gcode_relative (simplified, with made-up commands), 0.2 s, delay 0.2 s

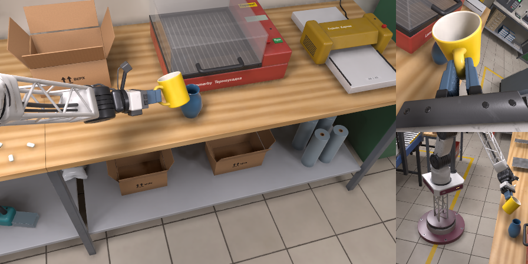R 912 55 190, 83 -49 -25, -28 -77 57, 14. Camera 278 -397 981, 57 27 -78, 48 -87 6

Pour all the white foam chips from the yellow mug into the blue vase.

G91 G1 X21.5 Y-26.0 Z3.8 A-7.0 B2.2 C3.2 S0.0
